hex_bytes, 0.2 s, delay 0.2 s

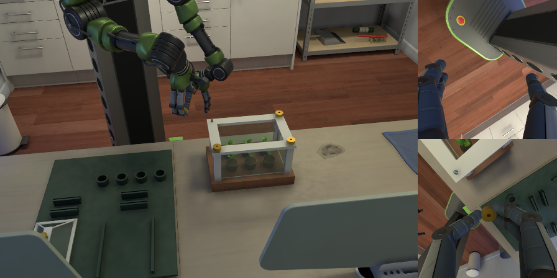R -95 661 965, -1 100 -1, -38 -1 -92, 16, tips 0 -17 145, 12 16 146, -12 16 146. L -98 936 1428, -31 94 14, -86 -34 38, 126, tips 0 75 145, 12 -74 147, -12 -74 147. Base. Camera 1640, -2 63 78, 100 3 0

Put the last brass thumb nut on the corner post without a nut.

90576387C8127EB75AFE48008008008008008008008008007FC7FE801800800800000800800800800800800800800800800800800
